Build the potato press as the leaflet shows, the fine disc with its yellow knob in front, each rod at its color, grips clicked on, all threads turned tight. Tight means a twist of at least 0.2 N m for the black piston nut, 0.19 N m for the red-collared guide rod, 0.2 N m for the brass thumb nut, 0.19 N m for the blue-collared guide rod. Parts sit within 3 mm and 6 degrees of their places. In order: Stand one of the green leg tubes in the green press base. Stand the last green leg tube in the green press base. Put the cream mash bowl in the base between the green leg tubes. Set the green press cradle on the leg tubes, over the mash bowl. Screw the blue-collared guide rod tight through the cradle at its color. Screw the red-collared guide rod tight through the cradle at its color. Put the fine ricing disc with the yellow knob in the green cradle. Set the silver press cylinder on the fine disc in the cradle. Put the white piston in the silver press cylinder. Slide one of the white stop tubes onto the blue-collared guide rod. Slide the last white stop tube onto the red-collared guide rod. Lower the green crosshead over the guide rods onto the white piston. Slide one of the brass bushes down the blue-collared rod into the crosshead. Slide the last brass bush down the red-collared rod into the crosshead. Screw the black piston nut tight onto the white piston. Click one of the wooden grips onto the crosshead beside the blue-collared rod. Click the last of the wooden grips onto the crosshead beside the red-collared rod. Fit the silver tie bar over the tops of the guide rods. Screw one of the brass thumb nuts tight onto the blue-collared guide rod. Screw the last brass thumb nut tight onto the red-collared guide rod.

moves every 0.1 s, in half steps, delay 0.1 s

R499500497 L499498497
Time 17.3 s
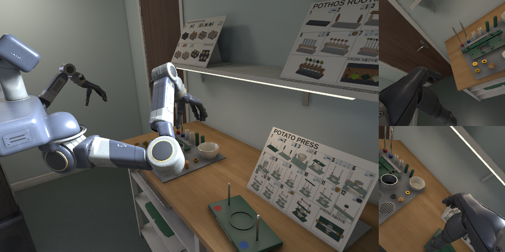C521 R494581473500600500571500571096t515488623i521606624m504606625r487607622l472604602e479576390 L353587594500600500429500429096t515512623i521394624m504394625r487393622l472396602e290586539

hold
Li501500500r500511501l500502501
Li502500500m501500500r500542494l502524507
Li502500500m502500500r502563467l506554496
Lr503551448l507561468
Lr502523457l505538455
Ll501511465
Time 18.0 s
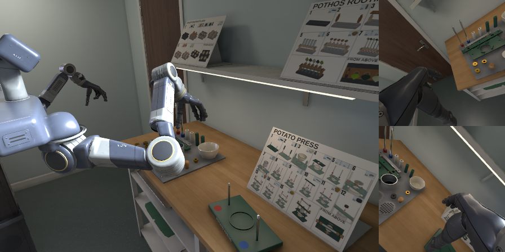C521 R494582473500600500571500571096t515488623i521606624m504606625r487607622l472604602e479576390 L353587594500600500429500429096t515512623i523394624m506394625r490460581l478459586e290586539

Ll500500486
Lt500499500m500501500r500500498l500499494
L496504499500498500500r500500498
L490512499500496500500r500500498
R499498497 L479526501500490500500r500500498
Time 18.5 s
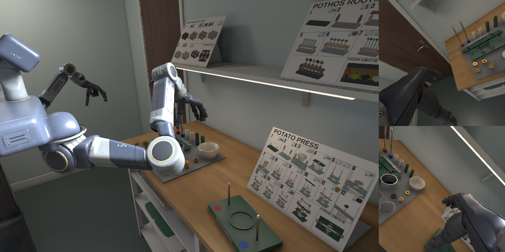C521 R494582473500600500571500571096t515488623i521606624m504606625r487607622l472604602e479576390 L352588594500600500430500428096t515511623i523394624m506395625r490461569l478461560e289587538

L466542508500482500500
L456558511500476500500r500500498
L448570512500470500500r500499499
L443576513500468500500r500499499e474550458
L443578515502466501500
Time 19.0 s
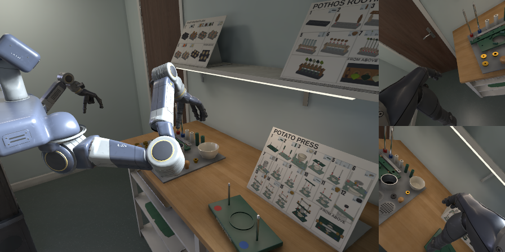C521 R494581473500600500571500571096t515488623i521606624m504606625r487607622l472604602e479576390 L341603598500600499447500415096t515511623i523394624m506395625r490460567l478461560e284599530

L448570512502470501500
L456560511500476500500
L466544508500482500500
L478528503500488500500
L489514501502494501500
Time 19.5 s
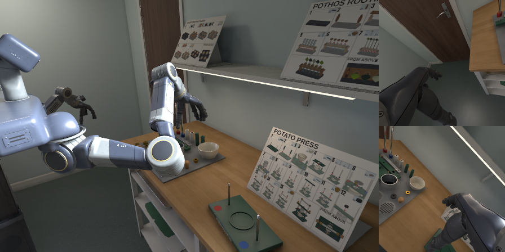C521 R494581473500600500571500571096t515488623i521606624m504606625r487607622l472604602e479576390 L330619601500600500468500405096t515511623i523394624m506395625r490460566l478461560e282608523

L496504499
hold
hold
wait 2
L499496496
hold
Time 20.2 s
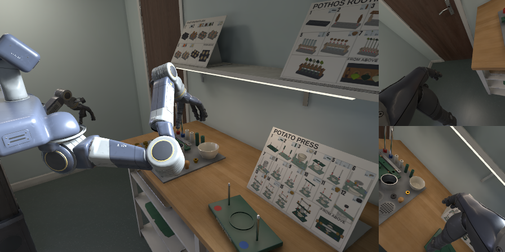C521 R494581473500600500571500571096t515488623i521606624m504606625r487607622l472604602e479576390 L328621601500600500470500405096t515511623i523394624m506395625r490460566l478461560e282610521

hold
L499498497
R499498497 L499496497
R499488497e500490500 L499488497e497484501
R499472497e500474500 L499472497e497468501
R499458496e499460502 L499458497e499458502
R499450496e501454504 L499448497e501452504
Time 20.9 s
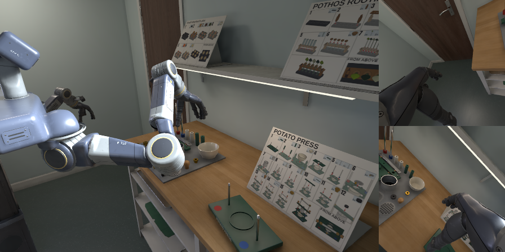C521 R494577473500600500571500571096t515488623i521606624m504606625r487607622l472604602e479570390 L328616601500600500470500405096t515511623i523394624m506395625r490460566l478461560e281604521

R499448497e501452504 L499446497e502452507
R499456497e501458503 L499456497e501458503
R499460497e499462502 L501460498e501460503
R499462497e500462500 L501462498e501462503
R499472497e501468498 L499470497e503468499
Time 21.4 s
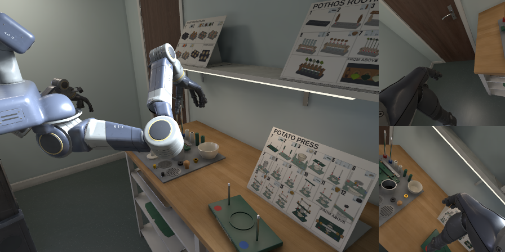C521 R494564473500600500571500571096t515488623i521606624m504606625r487607622l472604602e480558390 L328603601500600500470500405096t515511623i523394624m506395625r490460566l478461560e281592522

R501486498e499484497 Le501480496
hold
R499500496
hold
R499498497
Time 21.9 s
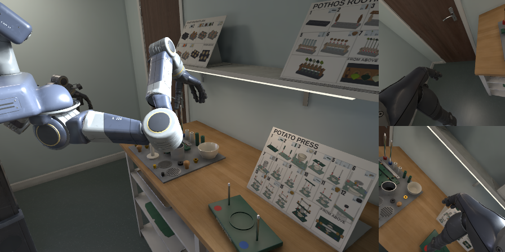C521 R494562473500600500571500571096t515488623i521606624m504606625r487607622l472604602e479556390 L328601601500600500470500405096t515511623i523394624m506395625r490460566l478461560e281589521

hold
B501500497
B503499490
B505499480
L503498497 B507498471
B510498462
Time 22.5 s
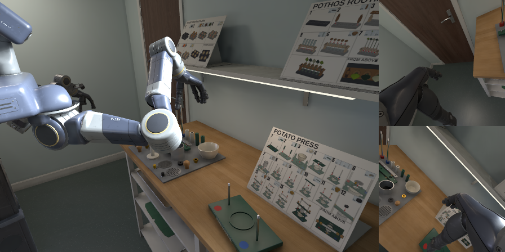C521 R496562469500600500573500569096t515488623i521606624m504606625r487607622l472604602e479556387 L334601603500600500467500406096t515511623i523394624m506395625r490460566l478461560e285589524

B512497453
B514496445
B516496438
B517496433
B518495428
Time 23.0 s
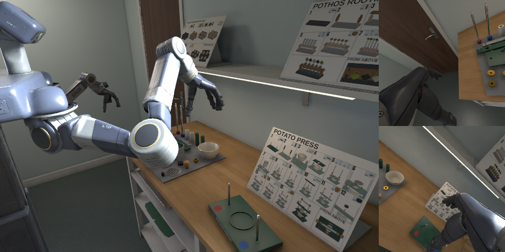C521 R510562441500600500586500551096t515488623i521606624m504606625r487607622l472604602e474556362 L381601606500600500447500415096t515511623i523394624m506395625r490460566l478461560e319589542

B519494424
B519494422
B520495422
B520495422
B519494423
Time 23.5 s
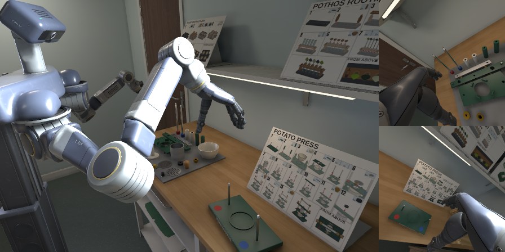C521 R518562399500600500597500524096t515488623i521606624m504606625r487607622l472604602e460556334 L443601595500600500425500434096t515511623i523394624m506395625r490460566l478461560e366589552

B518494426
B518495430
B517496435
B515496441
B513497449
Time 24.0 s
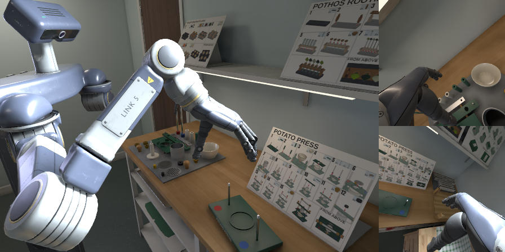C521 R514562363500600500600500499096t515488623i521606624m504606625r487607622l472604602e445556316 L490601572500600500411500455096t515511623i523394624m506395625r490460566l478461560e400589550

B511498457
B508498465
B506498474
B504499484
hold
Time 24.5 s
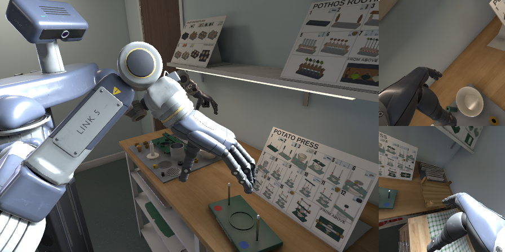C521 R507562341500600500599500483096t515488623i521606624m504606625r487607622l472604602e431556306 L517601551500600500405500470096t515511623i523394624m506395625r490460566l478461560e425589544

hold
hold
hold
hold
hold
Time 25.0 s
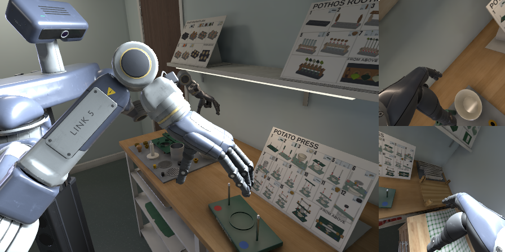C521 R507562341500600500598500482096t515488623i521606624m504606625r487607622l472604602e431556306 L518601551500600500405500470096t515511623i523394624m506395625r490460566l478461560e426589544

hold
hold
hold
hold
hold
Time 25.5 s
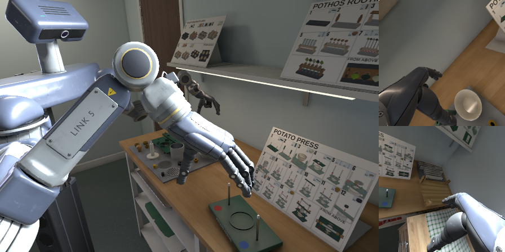C521 R507562341500600500598500482096t515488623i521606624m504606625r487607622l472604602e431556306 L518601550500600500405500470096t515511623i523394624m506395625r490460566l478461560e426589544

L498500499
R490496497499498497500 L496506505500496500500
R482492496497494495500 L494516513500492500500t500495501i500506501m500504500
R470486494497488491500 L488532523500486500500m500505500
R459480491496484486500 L487548534500480500500t500492501i501509501m500508500
R447474487495478482500 L483564545500474500500t500486501i501512500m500512500
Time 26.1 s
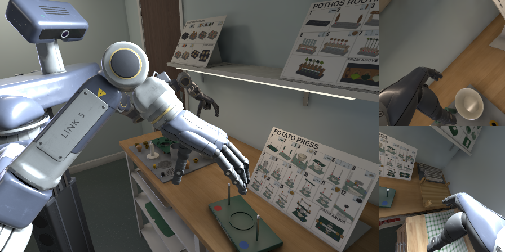C521 R503560340505600498599494489096t515488623i521606624m504606625r487607622l472604602e425559304 L517607554500600500407500462092t515507624i523400625m506399625r490460566l478461560e423594542

R441472487495474477500 L481574553501470498500t500487500i500512500m500512500e479534480
R439470486493474477500 L483576553501468498500t500488500i500511500m500512500e482532479
R440470484492474479500 L483576553500466500500t500488500i500512500m500512500e490528478
R440472484492474479500 L484568548502470501500t500487500i500511500m500512500e495524482
R440472484492474479500 L487556540502476501500t500499500i500499500m500501500
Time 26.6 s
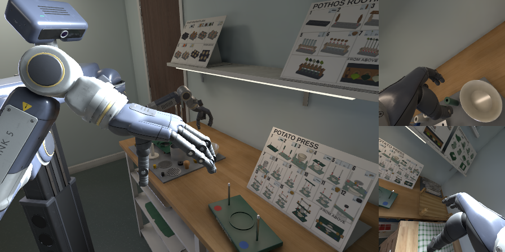C521 R488552336527596495595474514096t515488623i521606624m504606625r487607622l472604602e410570301 L513627569500600499422500437054t515488625i524420626m506418625r490460566l478461560e419602536

R440472484494474479500 L489538528500484500500t501490499i499504500m500505499r500500498l501500498
R440472484494474479500 L493522515500492500500t500499500i500504500m501504500r501500500l501500500
R440472484494474479500e466534508 L496508507t500497500r501500500
R440472484492474479500e470530509 Lt500496500i500503500m500502500r500500501
R440472484492474479500e478528510 Lt501480496i499509498m499508498r499500498l500500498
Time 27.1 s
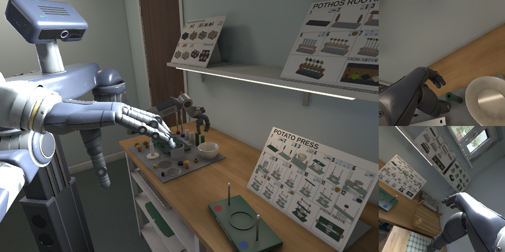C521 R473543332548588498581456539096t515488623i521606624m504606625r487607622l472604602e400580303 L511635575500600500429500429041t515481624i524425626m507425625r491460566l479461560e419604534

R440472484494474479500 Lt500496499i500503499m500503499r499500500l500500499
R440472483494474479500 Lt499506501i500498500m500499501l500500501
R442472483494474479500 Lr500500501l500500501
R448476485495476482500 Lm500498501
R456480488494480485500 Lt500502500
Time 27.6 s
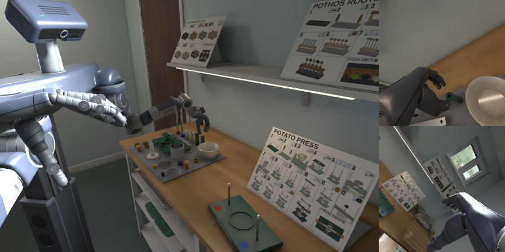C521 R457535328566575506558444559096t515488623i521606624m504606625r487607622l472604602e398585305 L511635574500600500429500429038t515479625i523427625m506426625r490460566l479461560e419604534

R470486490497486491500
R483492494497492495500
R492496499499496497500
R496498501
hold
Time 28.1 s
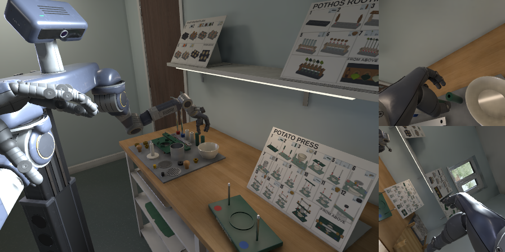C521 R452532327570571511548442566096t515488623i521606624m504606625r487607622l472604602e398586305 L511635574500600500429500429039t515480624i523426625m506426626r490460566l479461560e419604534

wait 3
R494498500
hold
hold
R498500499
hold
L498500499
L498506499501498498500
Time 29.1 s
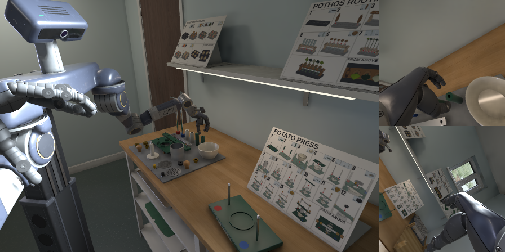C521 R452532327570571511548442566096t515488623i521606624m504606625r487607622l472604602e398585305 L511635574500600500429500429039t515480624i523426625m506426626r490460566l479461560e419604534

L498516499
L496530501
L496540501
L497538501
L498532499
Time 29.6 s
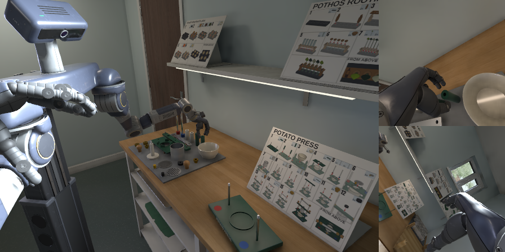C521 R452532327570571511548442566096t515488623i521606624m504606625r487607622l472604602e398585305 L511643575500600500430500429039t515480624i523426625m506426626r490460566l479461560e419607531

L498524499
L498518499
L498508499
hold
hold
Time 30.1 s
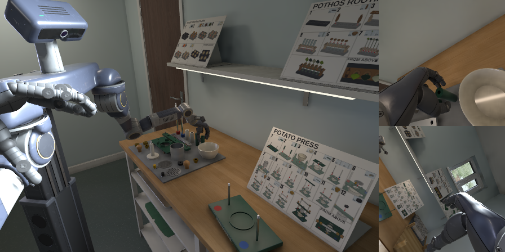C521 R452532327570571511548442566096t515488623i521606624m504606625r487607622l472604602e398585305 L511648574501600500430500429039t515480624i523426625m506426626r490460566l479461560e419609530

L497498501t500495500i500504500m500505500
Lt500487500i500511500m500512500
Li500511500m500512500
Lt500498500i500503500m500501500
Lt501495498i500502499m500503498r500500499l500500499
Lt501491497i500503499m500505498r500500497l501500497
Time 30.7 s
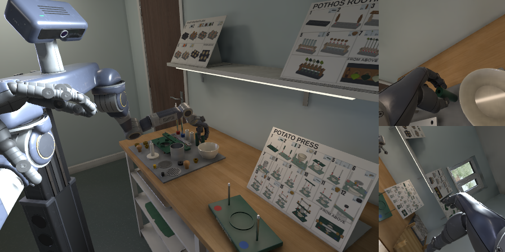C521 R452532327570571511548442566096t515488623i521606624m504606625r487607622l472604602e398585305 L511648574501600500430500429020t515471624i523435625m506435625r490460566l479461559e418609530

Lt501488497i500506499m500507498
L498492499r500500497l501499497
L498484499r500500497l501500497e499492510
L497474501t500495498i499501499m500505498l500500498
L497466501r500500497l500500498
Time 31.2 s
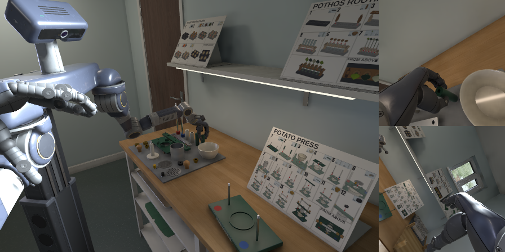C521 R452532327570571511548442566096t515488623i521606624m504606625r487607622l472604602e398585305 L511645575501600500430501429016t515468624i524438625m507436625r490460561l479461555e418607531

L498470499t500494498i499502499l500500498
L498478499t500492498r500499497l500499498
L498490499t500491498i500503499m499506498l500499498
Lt500490498r500499498
Lr500499499l500499499
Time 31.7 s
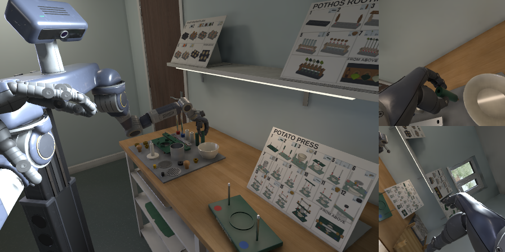C521 R452532327570571511548442566096t515488623i521606624m504606625r487607622l472604602e398585305 L511640574501600500430500429016t515468624i524438624m506437625r490459557l478459552e419606533

Ll500499499
Lr500499499
hold
L498492499
L499482497r499498499
L501462492
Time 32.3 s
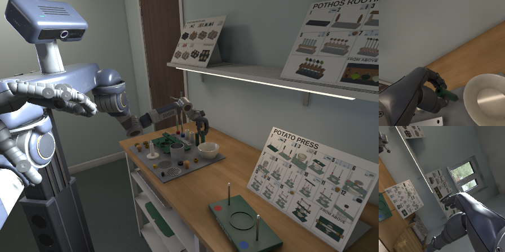C521 R452532327570571511548442566096t515488623i521606624m504606625r487607622l472604602e398585305 L511639574501600500430500429016t515468624i524438624m506437625r490458556l478458551e419606533

L501440484
L506430464500502500500e508476520
L512432439502504501500
L517442421502504501500
L519456409500504500500
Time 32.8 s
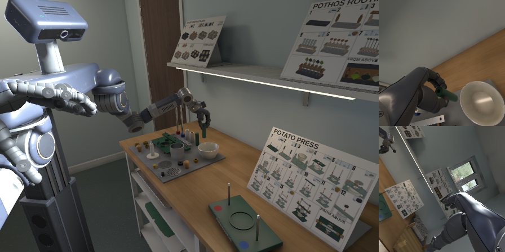C521 R452532327570571511548442566096t515488623i521606624m504606625r487607622l472604602e398585305 L513623564501600501429501430016t515468624i524438624m506437625r490457556l478458551e421602536

L520470401500504500500e532496500
L520480399500504500500e535496497
L520486399500504500500e540500492
L519492397500506500500e545500490
L519494397500506500500e548500488
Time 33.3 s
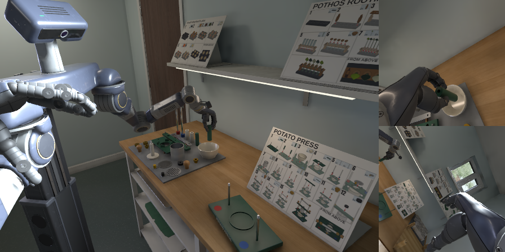C521 R452533327570571511548442566096t515488623i521606624m504606625r487607622l472604602e398585305 L520617533501600502425502433016t515468624i524438624m506437625r490457556l478458551e432602534

L519494397500506500500e556498485
L519496397500506500500e559496481
L519496397500506500500e560494478
L518498399500506500500e562494472
L518498399500508500500e563494468
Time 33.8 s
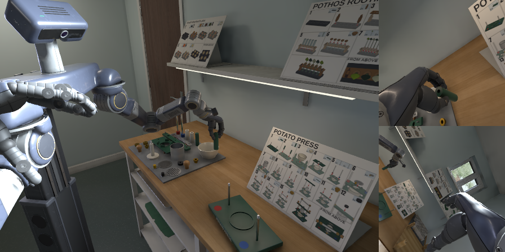C521 R452532327570571511548442566096t515488623i521606624m504606625r487607622l472604602e398585305 L526616504501600502422502438016t515468624i524438624m506437625r490457556l478458551e448601529

L517498398500508500500e564492464
L517498398500508500500t499491497m500507497e564490458
L517498398500510500500e564488454
L517496398500510500500e563486449
L517496398500510500500e560484444
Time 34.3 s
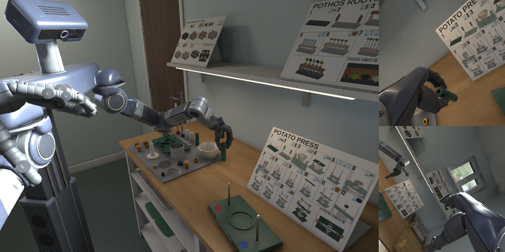C521 R452533326570571511548442566096t515488623i521606624m504606625r487607622l472604602e398585305 L531616476501600503417503444016t515468624i524438624m506437625r490457556l478458551e465598517

L518496399498510499500e556482438
L517496398498510499500e551482435
L515496397500510500500e548480431
L517494398501512498500e545478428
L517494398501512498500e539476426
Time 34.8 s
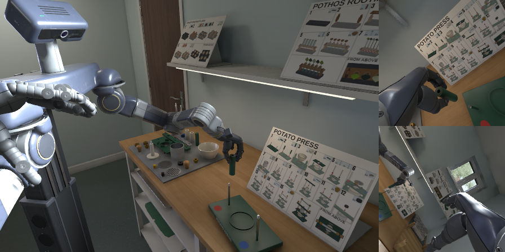C521 R452533326570571511548442566096t515488623i521606624m504606625r487607622l472604602e397585305 L536615446502600503412503453016t515468624i524438624m506437625r490457556l478458551e479593498

L516494400500510500500e533474425
L518494401498510499500e528474421
L518494401499510497500e522474419
L518494401499510497500e517472415
L519496403498510499500e512468418
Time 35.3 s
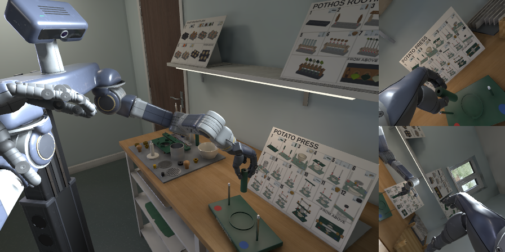C521 R452533326570571511548442566096t515488623i521606624m504606625r487607622l472604602e397585305 L542614417502600503408503462016t515468624i524438624m506437625r490457556l478458551e487585476

L520498408500508500500
L519500422501506498500
L515502442
L509508467
L504516489
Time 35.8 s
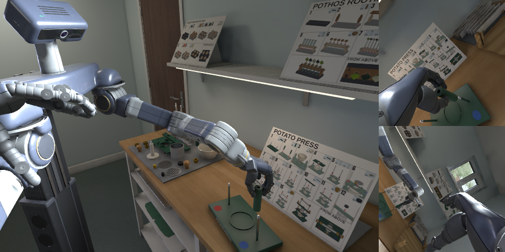C521 R452533326570571511548442566096t515488623i521606624m504606625r487607622l472604602e397585305 L546615398502600504406503466016t515468624i524438624m506437625r490457556l478458551e486578457

L501516498
hold
L497500503
hold
hold
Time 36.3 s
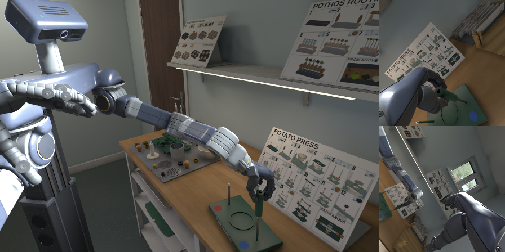C521 R452533326570571511548442566096t515488623i521606624m504606625r487607622l472604602e397585305 L547617397503600504406504466016t515468624i524438624m506437625r490457556l478458551e486579457

hold
hold
L500498506
hold
hold
L497498503
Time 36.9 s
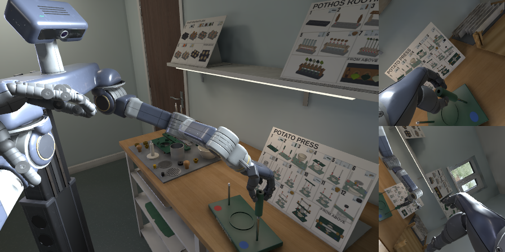C521 R452533326570571511548442566096t515488623i521606624m504606625r487607622l472604602e397585305 L547618397503600504406504466016t515468624i524438624m506437625r490457556l478458551e486580457

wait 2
L497500503498500499500
L497504503
L497506503
L497506503
L497506501
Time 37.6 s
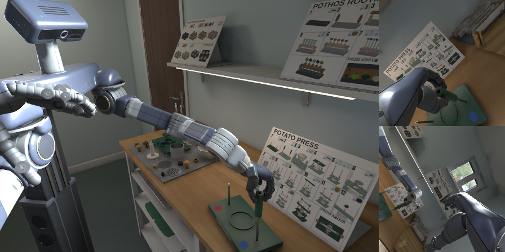C521 R452533326570571511548442566096t515488623i521606624m504606625r487607622l472604602e397585305 L547619398503600503406503466016t515468624i524438624m506437625r490457556l478458551e486581458

L497504501
L497506503
L499508504
L499508504
L497508503
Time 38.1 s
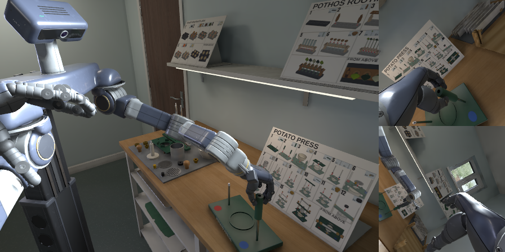C521 R452533326570571511548442566096t515488623i521606624m504606625r487607622l472604602e397585305 L547621397503600503406503466016t515468624i524438624m506437625r490457556l478458551e485582458

L497508503
L499508504
hold
L499500502
hold
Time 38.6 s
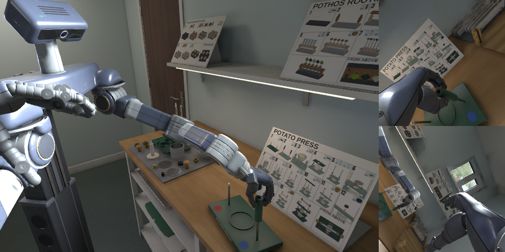C521 R452533326570571511548442566096t515488623i521606624m504606625r487607622l472604602e398585305 L547623398503600503406503466016t515468624i524438624m506437625r490457556l478458551e485582458

hold
hold
hold
L497508503
L497520501
L499536502
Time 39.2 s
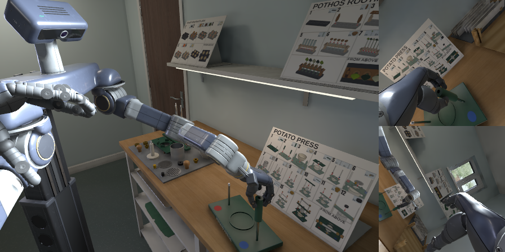C521 R452533326570571511548442566096t515488623i521606624m504606625r487607622l472604602e397585305 L547625397503600503406503466016t515468624i524438624m506437625r490457556l478458551e484584458

L499550504e494514500
L497562503e492516499
L497564503
L497550501
L497534501
